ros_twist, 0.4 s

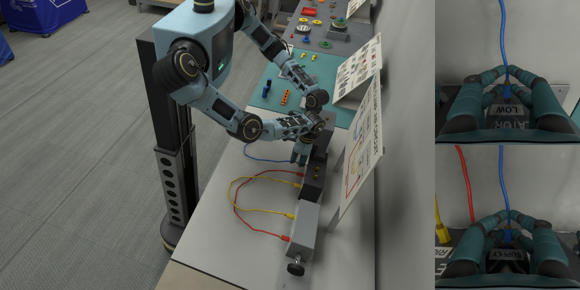R 431 53 57, -5 -1 -100, -5 100 0, 0, tips 19 -5 132, 19 10 132, -19 13 131, -19 -12 130. L 428 203 59, -5 0 -100, 1 100 0, 0, tips 19 7 132, 19 -9 131, -19 -13 130, -19 12 131. Base. Camera 383 -790 949, -24 65 -72, 93 36 2

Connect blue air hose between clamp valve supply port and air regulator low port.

right_twist: {linear: {x: 0.014, y: -0.003, z: 0.001}, angular: {x: 0.00, y: 0.00, z: 0.00}}
right_gripper: {position: 0.000}
right_thumb: {thumb_x: 0.000, thumb_y: 0.000, thumb_z: 0.000}
right_index: {index_x: 0.000, index_y: 0.000, index_z: 0.000}
right_middle: {middle_x: 0.000, middle_y: 0.000, middle_z: 0.000}
right_ring: {ring_x: 0.000, ring_y: 0.000, ring_z: 0.000}
left_twist: {linear: {x: 0.015, y: -0.001, z: 0.000}, angular: {x: 0.00, y: 0.00, z: 0.00}}
left_gripper: {position: 0.000}
left_thumb: {thumb_x: 0.000, thumb_y: 0.000, thumb_z: 0.000}
left_index: {index_x: 0.000, index_y: 0.000, index_z: 0.000}
left_middle: {middle_x: 0.000, middle_y: 0.000, middle_z: 0.000}
left_ring: {ring_x: 0.000, ring_y: 0.000, ring_z: 0.000}
cmd_vel: {linear: {x: 0.000, y: 0.000}, angular: {z: 0.000}}
